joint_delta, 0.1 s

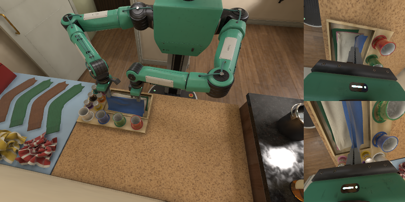R joints 64 81 -75 127 75 -79 -43, 444 -391 103, 12 0 -99, 99 0 12, 2. L joints 86 -9 -97 90 -101 84 11, 443 -204 104, 11 -1 -99, 99 0 11, 2. Torso joints 628. Base. Camera 873 -22 817, -51 -12 -85, -18 98 -3

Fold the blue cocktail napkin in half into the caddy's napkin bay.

R499503500503495503506498 L503499495506492501508498 B500500500
